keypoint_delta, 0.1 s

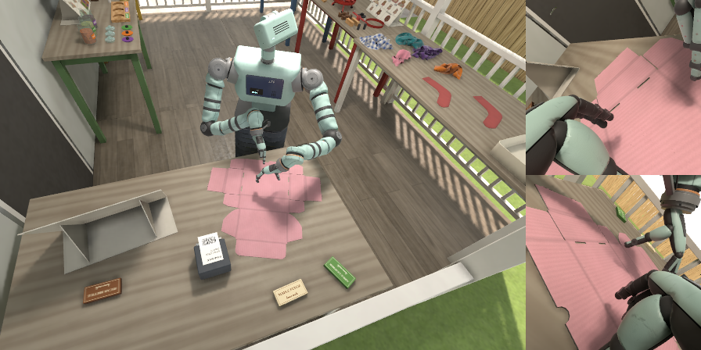R 66 991 883, 3 99 -11, 28 -11 -95, 60, tips 13 -11 103, 13 87 104, 5 36 62. L 98 969 723, 2 100 1, 100 -2 9, 81, tips 13 10 103, 18 -89 104, 3 -89 105. Base. Camera 1839, 6 79 61, 100 -7 0

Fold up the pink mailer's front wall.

R500500500499501504502500496t500500500i500502500m500500500 L498500500499500500499499503t500500500 B500500500
